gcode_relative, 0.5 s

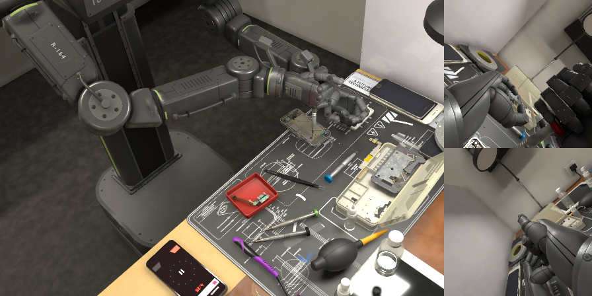R 557 190 160, 40 92 -5, 92 -40 0, 0, tips 46 84 65, 19 39 47, 4 38 45, -11 35 39, -24 37 53. L 601 153 86, 58 -82 -1, -82 -58 0, 12, tips 14 -22 90, 14 -57 92, 6 -37 63, -8 -34 56, -18 -33 50. Base. Camera 937 -415 763, -53 39 -75, 69 72 -11

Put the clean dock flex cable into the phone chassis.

T1 G91 G1 X-0.1 Y2.7 Z-0.6
